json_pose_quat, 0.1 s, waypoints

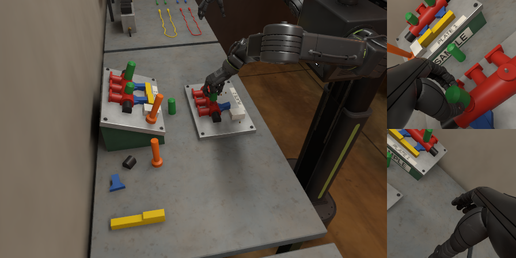R 411 -341 276, 0 0 -100, 100 0 0, 81, tips 13 -10 103, 18 89 104, 3 90 105, -11 90 102, -24 88 86. L 465 -33 99, 0 -1 -100, -100 -2 0, 24, tips 13 -22 104, 20 -58 105, 5 -59 105, -8 -35 47, -18 -35 42. Base. Camera 697 840 749, -13 -72 -68, -99 17 0
{"right": {"position": [0.411, -0.341, 0.276], "rotation": [0.001, 0.707, 0.708, -0.001], "gripper": 0.081, "thumb": [0.013, -0.010, 0.103], "index": [0.018, 0.089, 0.104], "middle": [0.003, 0.090, 0.105], "ring": [-0.011, 0.090, 0.102], "little": [-0.024, 0.088, 0.086]}, "left": {"position": [0.465, -0.033, 0.099], "rotation": [0.002, 0.714, -0.701, 0.002], "gripper": 0.024, "thumb": [0.013, -0.022, 0.104], "index": [0.020, -0.058, 0.105], "middle": [0.005, -0.059, 0.105], "ring": [-0.008, -0.035, 0.047], "little": [-0.018, -0.035, 0.042]}, "base": [0.000, 0.000, 0.000]}

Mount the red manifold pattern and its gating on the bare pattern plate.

{"right": {"rotation": [-0.001, 0.707, 0.707, 0.000]}, "left": {"position": [0.465, -0.032, 0.100], "rotation": [0.001, 0.710, -0.704, 0.001], "gripper": 0.010, "thumb": [0.015, -0.037, 0.099], "index": [0.019, -0.049, 0.103], "middle": [0.005, -0.051, 0.103], "ring": [-0.008, -0.034, 0.049]}, "base": [0.000, 0.000, 0.001]}
